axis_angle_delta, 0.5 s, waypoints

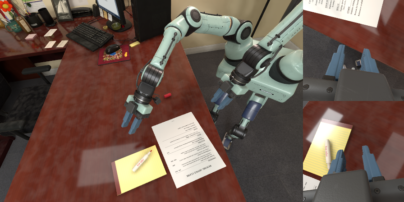R 640 -296 130, 70 -6 -71, -9 -100 0, 34. L 320 -70 107, 36 -19 -91, -48 -88 0, 34. Camera 761 -18 654, -42 -43 -80, -62 78 -10

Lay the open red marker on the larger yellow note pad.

right position: -0.4 -0.8 0.4; rotation: -0.17 0.98 -0.01 0.2
left position: 0.0 0.0 0.0; rotation: -0.20 0.98 0.09 0.1
